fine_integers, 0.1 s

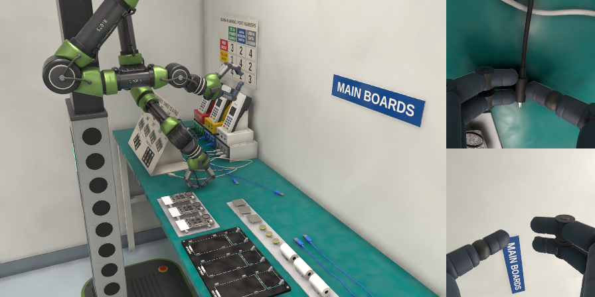R 388 -232 1263, 98 -4 20, -20 1 98, 21, tips 0 -20 129, 12 18 131, -12 19 131. L 267 -99 800, 0 0 -100, 98 -20 0, 7, tips 0 13 128, 12 -11 131, -12 -11 131. Base. Camera -221 -1462 1557, 37 85 -38, 92 -40 0
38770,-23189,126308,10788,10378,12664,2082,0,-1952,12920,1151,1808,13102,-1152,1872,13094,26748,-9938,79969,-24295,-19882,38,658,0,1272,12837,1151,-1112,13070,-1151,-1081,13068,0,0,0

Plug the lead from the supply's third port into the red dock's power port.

38773,-23193,126307,10772,10375,12662,2088,0,-2017,12902,1152,1812,13095,-1151,1898,13086,26711,-9854,80245,-24280,-19881,45,0,0,885,12708,1151,-839,12942,-1152,-775,12901,1,16,0
